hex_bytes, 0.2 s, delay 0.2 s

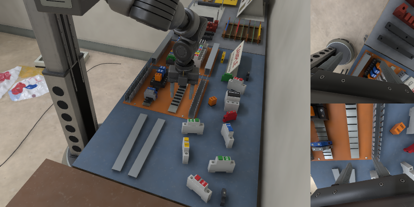R 107 615 753, 0 100 0, 99 0 -15, 61. L 53 540 1420, 0 100 0, 100 0 -8, 110. Base. Camera 712, 0 66 75, 100 -1 0

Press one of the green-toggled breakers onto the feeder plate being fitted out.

67F8B47F27F87FB7AB723800800800800800800000800800800
